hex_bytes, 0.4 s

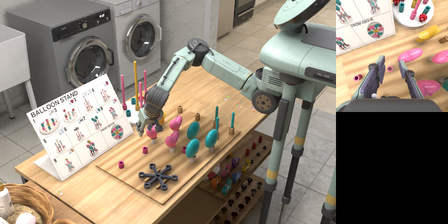R -102 940 1335, -24 87 43, 87 0 50, 36. Base. Camera 1068, 0 54 84, 100 1 0

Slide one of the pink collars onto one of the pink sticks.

64B7C39977FB82B7FAB3F800800800
